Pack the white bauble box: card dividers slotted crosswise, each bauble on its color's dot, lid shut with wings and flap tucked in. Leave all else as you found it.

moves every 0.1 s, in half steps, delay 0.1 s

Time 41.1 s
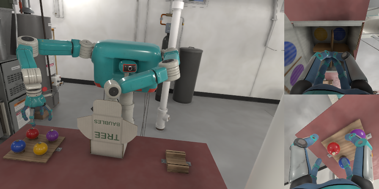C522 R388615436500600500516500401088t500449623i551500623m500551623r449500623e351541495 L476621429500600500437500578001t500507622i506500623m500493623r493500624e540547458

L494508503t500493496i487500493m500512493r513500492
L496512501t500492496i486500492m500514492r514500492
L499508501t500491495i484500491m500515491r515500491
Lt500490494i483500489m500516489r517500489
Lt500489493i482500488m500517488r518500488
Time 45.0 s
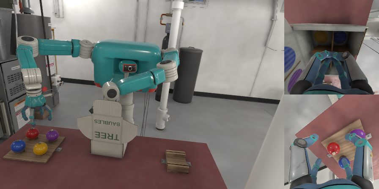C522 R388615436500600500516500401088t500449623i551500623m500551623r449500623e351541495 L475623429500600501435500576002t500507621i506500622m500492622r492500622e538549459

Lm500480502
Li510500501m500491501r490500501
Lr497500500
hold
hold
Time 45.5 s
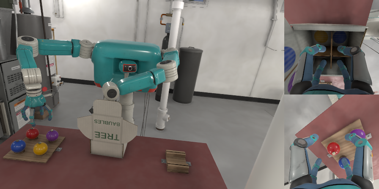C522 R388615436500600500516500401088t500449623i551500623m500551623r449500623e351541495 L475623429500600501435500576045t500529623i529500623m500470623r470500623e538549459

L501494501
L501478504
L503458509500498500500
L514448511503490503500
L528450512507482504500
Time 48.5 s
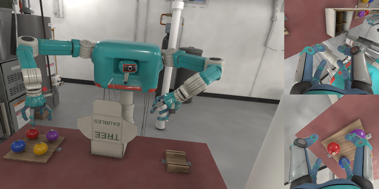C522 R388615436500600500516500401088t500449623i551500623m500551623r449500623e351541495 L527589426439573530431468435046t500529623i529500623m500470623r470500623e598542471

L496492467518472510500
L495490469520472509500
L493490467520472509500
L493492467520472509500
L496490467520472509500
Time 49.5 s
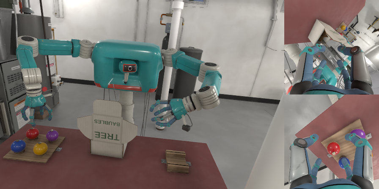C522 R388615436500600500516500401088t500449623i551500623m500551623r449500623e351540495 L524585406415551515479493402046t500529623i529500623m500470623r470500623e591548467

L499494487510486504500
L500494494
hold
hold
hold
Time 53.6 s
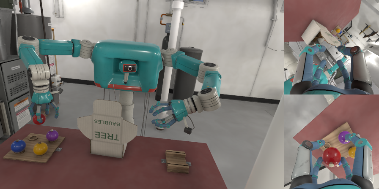C522 R401609435500600500511500401062t500469623i551500623m500544623r456500623e356540490 L523584403412547509489500401046t500529623i529500623m500470623r470500623e590549467

R605496512500516500500
R603496511500514500500
R602494510499514499500
R603494505497512500500
R603496500497510500500
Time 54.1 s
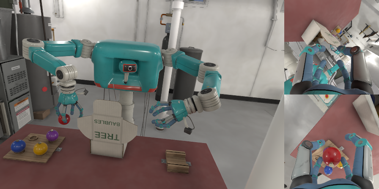C522 R429609438500600500496500400062t500469623i551500623m500544623r456500623e369541478 L523584403412547509489500401046t500529623i529500623m500470623r470500623e590548467

R602498493497508500500
R603498488494504500500
R602498484494502500500
R601500480494500500500
R599500478494500500500
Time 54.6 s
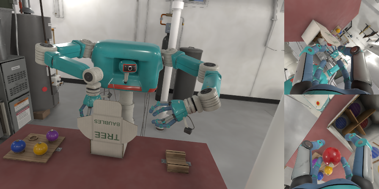C522 R457609435500600497490497401062t500469623i551500623m500544623r456500623e392543467 L523584403412547509489500401046t500529623i529500623m500470623r470500623e590548467

R598500477494500500500
R594498478494500500500
R586498482494500500500
R568498487494500500500
R545498489
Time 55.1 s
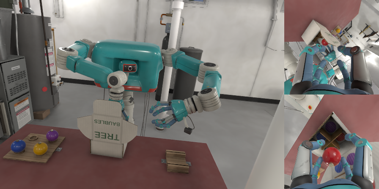C522 R484609429499600493490493401062t500469623i551500623m500544623r456500623e418546464 L523584403412547509489500401046t500529623i529500623m500470623r470500623e590548467

R523498495
hold
hold
hold
hold
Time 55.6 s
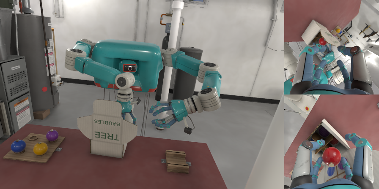C522 R490609428499600491490491401062t500469623i551500623m500544623r456500623e426546464 L523584403412547509489500401046t500529623i529500623m500470623r470500623e590548467

R504506493497500500500
R509516486494500500500
R510524487494500500500
R507526493496498501500
R503524497
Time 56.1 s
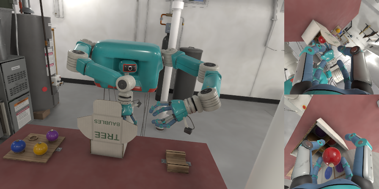C522 R492613425499599488490488401062t500469623i551500623m500544623r456500623e428548465 L523584403412547509489500401046t500529623i529500623m500470623r470500623e590548467

R501520501
R500510503
R499502501
hold
hold
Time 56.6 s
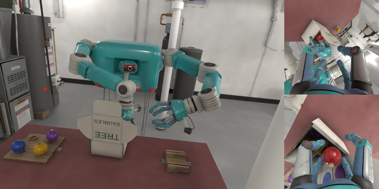C522 R492618425499599488491488401062t500469623i551500623m500544623r456500623e430551465 L523584403412547509489500401046t500529623i529500623m500470623r470500623e590548467

hold
R501502501
R501506501
R500508503
R500508503
R501510501
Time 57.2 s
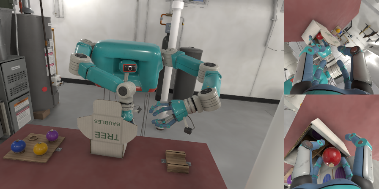C522 R492620425499599488491488401062t500469623i551500623m500544623r456500623e430552465 L523584403412547509489500401046t500529623i529500623m500470623r470500623e590548467

R501508501
R500508503
R499508501
R499508501
R494504503
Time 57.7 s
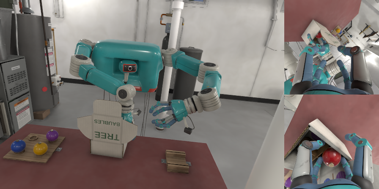C522 R492623425499599488491487401062t500469623i551500623m500544623r456500623e431554466 L523584403412547509489500401046t500529623i529500623m500470623r470500623e590548467

R491502503503500500500
R490502501
R494504503503500500500
R500506503
R506506503
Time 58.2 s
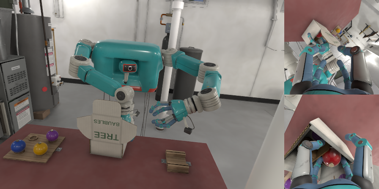C522 R490625425499599489491489401062t500469623i551500623m500544623r456500623e429555466 L523584403412547509489500401046t500529623i529500623m500470623r470500623e590548467

R507506501501500499500
R507504501
R504504501
R504508501501500501500
R503510503503500500500
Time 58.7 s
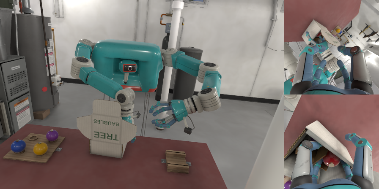C522 R492627425499600491491491401062t500469623i551500623m500544623r456500623e431556467 L523584403412547509489500401046t500529623i529500623m500470623r470500623e590548467

R503508503
R501506501501500499500
R500504503
hold
hold
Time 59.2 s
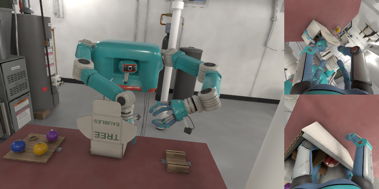C522 R492630425499600493491493401062t500469623i551500623m500544623r456500624e433558467 L523584403412547509489500401046t500529623i529500623m500470623r470500623e590548467

Rm500501500r499500500
Rm500505500r495500500
hold
Rm500505500r495500500
Rm500502500r499500500
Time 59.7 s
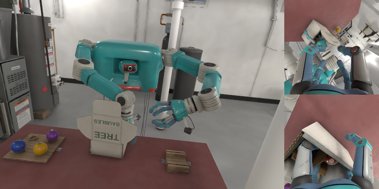C522 R492630425499600493491492401065t500469623i551500623m500547624r453500624e433558467 L523584403412547509489500401046t500529623i529500623m500470623r470500623e590548467

hold
Rm500499500r501500500
hold
hold
hold
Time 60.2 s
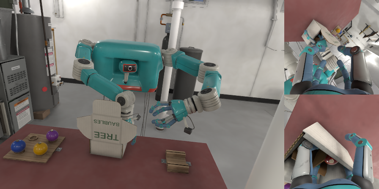C522 R492630425499600492491492401066t500469623i551500623m500548624r452500624e433558467 L523584403412547509489500401046t500529623i529500623m500470623r470500623e590548467

R501474501
R501450501499500501500
R499434504
R496430510497502500500
R479438518500500500500
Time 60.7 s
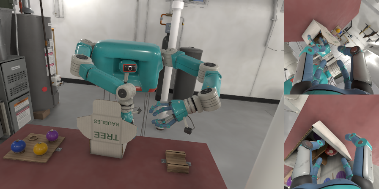C522 R492619425499600491491491401066t500469623i551500623m500548624r452500624e431553466 L523584403412547509489500401046t500529623i529500623m500470623r470500623e590548467

R454452528503500500500
R425472529504500499500
R404490527506500500500
R394498526506500500500
R394498523506500500500
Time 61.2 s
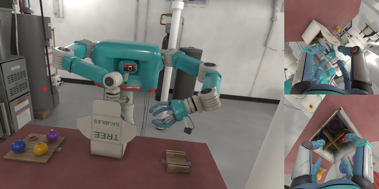C522 R474611432499600494491494401066t500469623i551500623m500548624r452500624e411546464 L523584403412547509489500401046t500529623i529500623m500470623r470500623e590548467

R395498522506502500500
R394500520506504500500
R394500506506510500500
R395502493506518500500
R404504476503526500500
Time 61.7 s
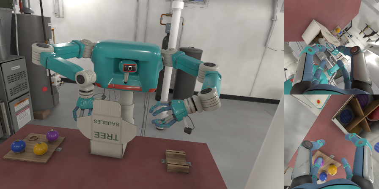C522 R444611435500600498485498401066t500469623i551500623m500548624r452500624e384544470 L523584403412547509489500401046t500529623i529500623m500470623r470500623e590548467

R414504461501532501500
R426506453500536500500
R433506448500538500500
R435506448500538500500
R437506450499538501500
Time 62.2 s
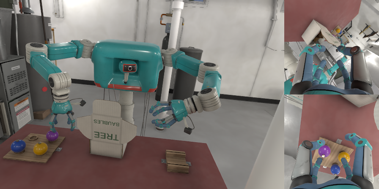C522 R423614422500600500454500411066t500469623i551500623m500548624r452500624e374545475 L523584403412547509489500401046t500529623i529500623m500470623r470500623e590548467

R440506453499536501500
R444504457499532501500
R455502466499524501500
R469502477499516501500
R485500490500510500500
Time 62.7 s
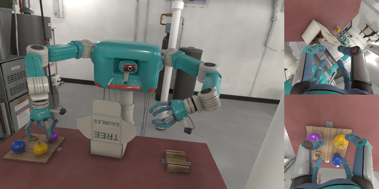C522 R408616410500600500431500428066t500469623i551500623m500548624r452500624e375548474 L523584403412547509489500401046t500529623i529500623m500470623r470500623e590548467

hold
hold
hold
R501514504t500483500i497500500r499500500
R501532507t500480500i500500499m500503500r497500500
R501540507i501500500
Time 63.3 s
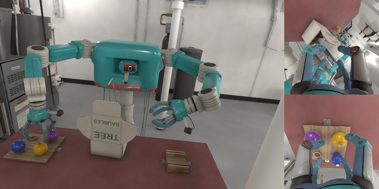C522 R407617410500600500428500430069t500466624i551500623m500548624r452500624e376549474 L523584403412547509489500401046t500529623i529500623m500470623r470500623e590548467

R501538504i501500500
R501534504
R500528503
R501514501
R501504501
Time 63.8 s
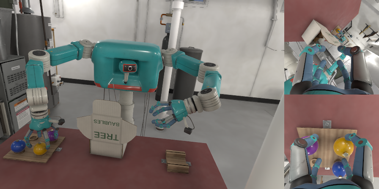C522 R407628410500600500428500430088t500449623i551500623m500551624r450500624e377554474 L523584403412547509489500401046t500529623i529500623m500470623r470500623e590548467

hold
hold
Rt500508500i495500500m500495500
hold
Rt500508500i495500500m500495500
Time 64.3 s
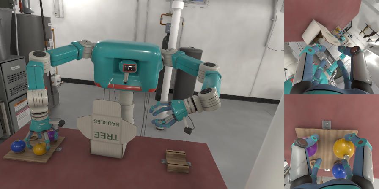C522 R407629410500600500428500430083t500453624i549500623m500549624r450500624e377555474 L523584403412547509489500401046t500529623i529500623m500470623r470500623e590548467

Rt500507500i495500500m500495500
Rt500506500i495500500m500495500
Rt500506500i495500500m500495500
Rt500506500m500495500
Rt500506500
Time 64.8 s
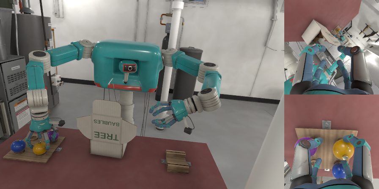C522 R407629410500600500428500430068t500463624i545500623m500545624r450500624e377555474 L523584403412547509489500401046t500529623i529500623m500470623r470500623e590548467

hold
hold
Rm500497500
hold
R500494503
R500476503
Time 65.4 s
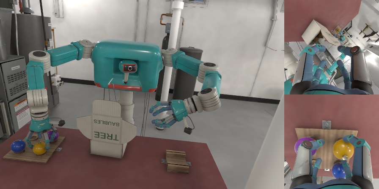C522 R407629410500600500428500430063t500468624i545500623m500544624r450500624e377555474 L523584403412547509489500401046t500529623i529500623m500470623r470500623e590548467

R500454500
R501432501
R504422504500498500500
R518428516500488500500e490456501
R535442527500480500500
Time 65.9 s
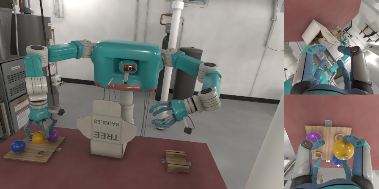C522 R408614411500600500430500429063t500468624i545500623m500545624r450500624e375548475 L523584403412547509489500401046t500529623i529500623m500470623r470500623e590548467

R551464540500472500500
R558484547500466500500
R559494549500466500500
R560496547501466499500
R562496549501466499500
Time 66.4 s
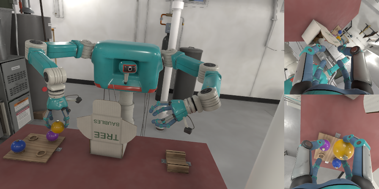C522 R422608423499600499453499412063t500468624i545500623m500545624r450500624e373542475 L523584403412547509489500401046t500529623i529500623m500470623r470500623e590549467

R562496549500464500500
R570494543499464499500
R582496538499468499500
R590498521496474501500
R595500502493482501500
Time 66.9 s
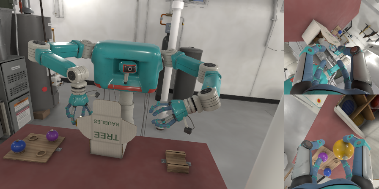C522 R442608434500600498483498401063t500468624i545500623m500545624r450500624e378542472 L523584403412547509489500401046t500529623i529500623m500470623r470500623e590549467

R593500487492490500500
R584500480492496500500
R562500481494498500500
R543500486494500500500
R521498493
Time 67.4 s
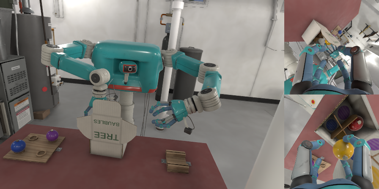C522 R464609430499600492491492401063t500468624i545500623m500545624r450500624e398543465 L523584403412547509489500401046t500529623i529500623m500470623r470500623e590549467

hold
hold
hold
R496510496497500500500
R494522491496502501500
R494528491496502501500
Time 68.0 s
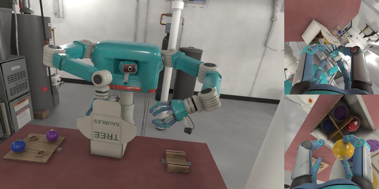C522 R465610429499599490490490401063t500468624i545500623m500545624r450500624e400544465 L523584403412547509489500401046t500529623i529500623m500470623r470500623e590549467

R496528493
R497526497497500500500
R499522501
R500512503
hold
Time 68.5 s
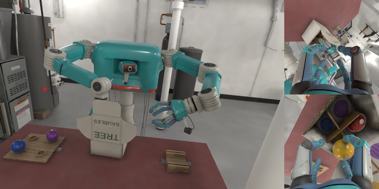C522 R464618427498599488489488401063t500468624i545500623m500545624r450500624e401548465 L523584403412547509489500401046t500529623i529500623m500470623r470500623e590549467

hold
hold
R500500503
R500504503
R501508501
R500508500
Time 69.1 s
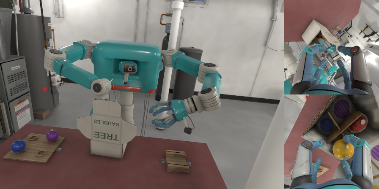C522 R464619427498599488489487401063t500468624i545500623m500545624r450500624e401549465 L523584403412547509489500401046t500529623i529500623m500470623r470500623e590549467

R499508501
R499508501
R500508503
R500508503
R501508501
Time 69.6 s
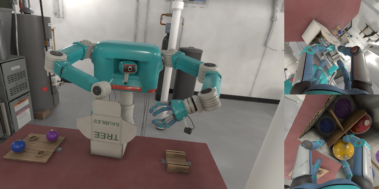C522 R464622427498599488489487401063t500468624i545500623m500545624r450500624e401551465 L523584403412547509489500401046t500529623i529500623m500470623r470500623e590549467

R504506501
R507504501
R508504500503500500500
R508504500
R504504501503500500500
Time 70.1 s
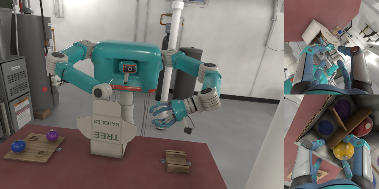C522 R466625427499599489489489401063t500468624i545500623m500545624r450500624e403553465 L523584403412547509489500401046t500529623i529500623m500470623r470500623e590549467

R497504503
R493506504
R491506503501500499500
R493506501
R494506503501500501500
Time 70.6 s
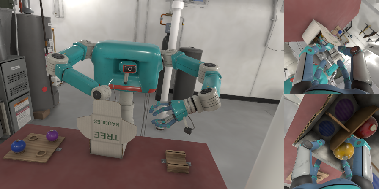C522 R465627427499600490489490401063t500468624i545500623m500545624r450500624e403554465 L523584403412547509489500401046t500529623i529500623m500470623r470500623e590549467

R496508504501500501500
R499508504503500500500
R500508503
R501506501501500499500
hold
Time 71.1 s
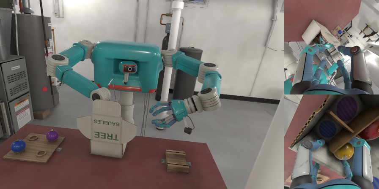C522 R464630427499600492489492401063t500468624i545500623m500545624r450500624e403556465 L523584403412547509489500401046t500529623i529500623m500470623r470500623e590549467

R499498501500500500500
R499496501
hold
R501496501
Ri503500500m500503500
Ri504500500m500505500
